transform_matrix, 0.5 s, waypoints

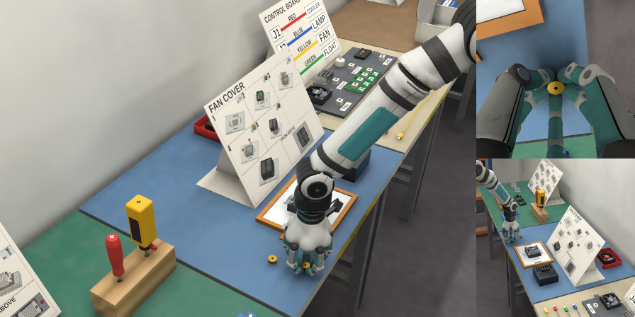R 374 468 15, 0 1 -100, -69 72 0, 19, tips 0 -17 147, 17 -6 147, 10 14 147, -11 15 147, -16 -5 147. Base. Camera -206 1064 922, 66 -46 -59, -58 -81 -1
matrix: -0.720 -0.694 -0.001 0.374 -0.694 0.720 0.006 0.468 -0.004 0.005 -1.000 0.015; gripper: 0.019; thumb: 0.000 -0.017 0.147; index: 0.017 -0.006 0.147; middle: 0.010 0.014 0.147; ring: -0.011 0.015 0.147; little: -0.016 -0.005 0.147
base: 0.000 0.000 0.000

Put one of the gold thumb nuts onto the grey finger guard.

matrix: -0.501 -0.866 0.002 0.383 -0.866 0.501 0.002 0.458 -0.003 -0.001 -1.000 0.038; gripper: 0.001; thumb: 0.000 -0.006 0.142; index: 0.004 -0.001 0.139; middle: 0.002 0.003 0.139; ring: -0.002 0.003 0.140; little: -0.004 -0.001 0.139
